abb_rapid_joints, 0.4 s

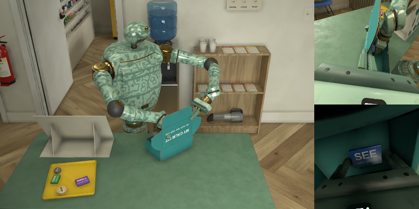R joints 81 20 -110 93 94 -79 103, 426 -72 802, 1 -1 -100, -1 -100 1, 99. L joints 81 45 -89 92 145 -53 -54, 504 81 992, 0 -83 -56, -100 0 0, 2. Torso joints 345. Base. Camera 1693 -1036 2002, -70 52 -49, 60 80 -3
T_ROB_R: MoveAbsJ [81.1,19.8,-110.2,93.3,94.1,-78.9,103.3], vmax, fine, tool0;
T_ROB_R: g_MoveTo 99.5;
T_ROB_L: MoveAbsJ [81.5,45.4,-89.4,92.2,144.8,-53.5,-54.1], vmax, fine, tool0;
T_ROB_L: g_MoveTo 2.3;
Set_torso [344.7];
Set_base [0.0,0.0,0.0];

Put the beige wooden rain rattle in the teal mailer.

T_ROB_R: MoveAbsJ [92.8,27.2,-107.6,104.9,105.5,-86.2,105.6], vmax, fine, tool0;
T_ROB_R: g_MoveTo 89.5;
T_ROB_L: MoveAbsJ [81.4,45.3,-89.4,92.1,144.7,-53.4,-54.2], vmax, fine, tool0;
T_ROB_L: g_MoveTo 0.3;
